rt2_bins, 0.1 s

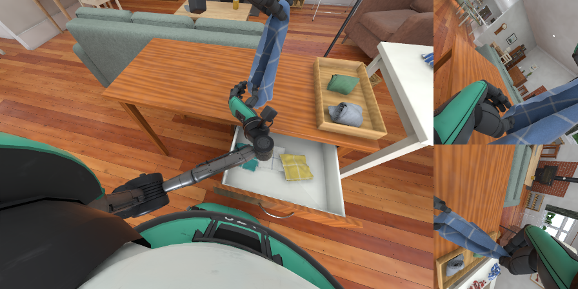R 565 -7 1126, 14 -81 -57, 89 36 -29, 0, tips 15 41 125, 20 52 126, 4 48 126, -12 47 122, -27 49 109. L 528 30 951, 99 -15 1, -15 -99 2, 16, tips 15 -31 124, 21 -62 126, 4 -62 125, -13 -63 121, -28 -65 109. Base. Head 15 54. Camera 123 19 1276, 46 15 -87, 26 -97 -3

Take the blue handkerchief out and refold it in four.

0 128 128 128 128 128 128 255 128 128 128 128 128 128 128 128 128 128 128 128 128 128 128 126 128 128 128 128 128 213 128 128 128 128 128 128 128 128 128 128 128 128 128 128 128 128 128 128 128 128
